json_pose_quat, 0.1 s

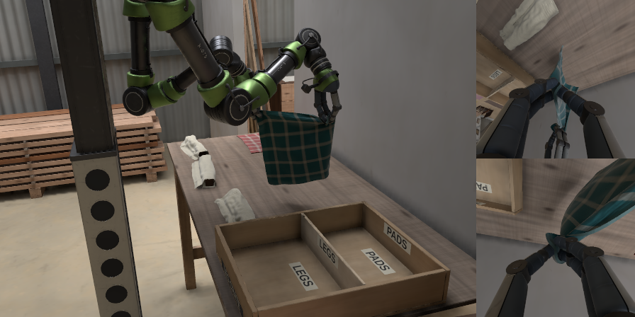R 590 -60 316, 16 3 -99, -29 96 -1, 0, tips 0 -6 146, 12 6 147, -12 6 148. L 394 75 316, 28 -24 -93, 65 76 0, 0, tips 0 7 147, 12 -5 148, -12 -7 147. Base. Camera -19 -1272 685, 23 91 -35, 96 -26 -4
{"right": {"position": [0.590, -0.060, 0.316], "rotation": [0.081, -0.145, 0.986, 0.005], "gripper": 0.000, "thumb": [0.000, -0.006, 0.146], "index": [0.012, 0.006, 0.147], "middle": [-0.012, 0.006, 0.148]}, "left": {"position": [0.394, 0.075, 0.316], "rotation": [0.177, 0.341, 0.921, -0.067], "gripper": 0.000, "thumb": [0.000, 0.007, 0.147], "index": [0.012, -0.005, 0.148], "middle": [-0.012, -0.007, 0.147]}, "base": [0.000, 0.000, 0.000]}

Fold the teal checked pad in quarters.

{"right": {"rotation": [0.081, -0.146, 0.986, 0.004], "thumb": [0.000, 0.009, 0.139], "index": [0.012, -0.005, 0.141], "middle": [-0.012, -0.007, 0.141]}, "left": {"thumb": [0.000, -0.008, 0.139], "index": [0.012, 0.007, 0.142], "middle": [-0.012, 0.004, 0.142]}}
